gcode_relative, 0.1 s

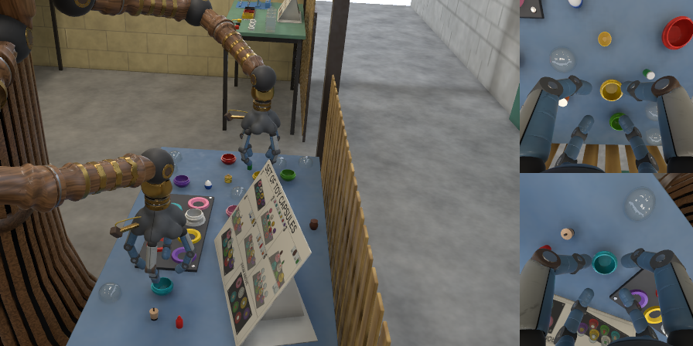R 436 -362 84, 0 0 -100, 9 100 0, 71, tips 0 -46 179, 45 0 179, 0 45 179, -45 0 179. L 667 218 102, -1 0 -100, -71 71 0, 71, tips 0 45 179, 45 0 179, 0 -45 179, -45 0 179. Base. Camera 668 -1421 950, 0 87 -49, 100 2 5

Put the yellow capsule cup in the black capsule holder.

T2 G91 G1 X1.6 Y2.7 Z-6.0 A0.0 B0.0 C0.0 S70.7
